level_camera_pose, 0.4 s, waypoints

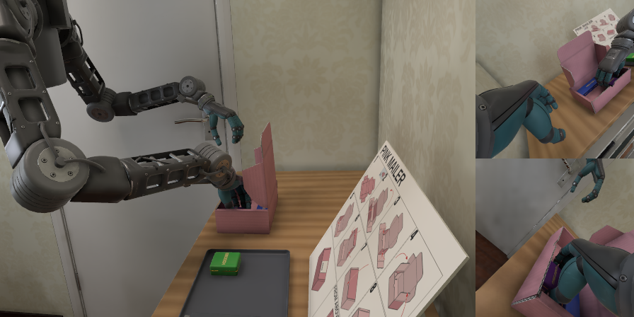R -32 436 954, 22 97 5, 18 -9 98, 46, tips 13 14 124, 21 74 125, 4 75 125, -12 68 121. L -59 302 1233, 10 98 -19, -89 18 42, 44, tips 15 -17 124, 21 -76 125, 4 -76 125, -12 -77 122. Base. Camera 1283, -2 28 96, 100 7 0
R492609489522597505518491598046t500500500i500500500m500500500r500500500 L485575558510598481411518542044t500500500i500500500m500500500r500500500 B500500500

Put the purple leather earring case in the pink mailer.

R492610488522597505518491598031t501513499i500493499m500496499 L485575558510598480411518542044i500501500
